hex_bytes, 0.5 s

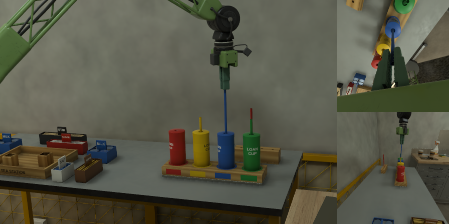R 174 362 1725, 0 100 0, 33 0 -94, 7. Base. Camera 675, -1 24 97, 100 5 0

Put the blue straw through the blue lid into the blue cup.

7FB806C52800800800EC3800800800
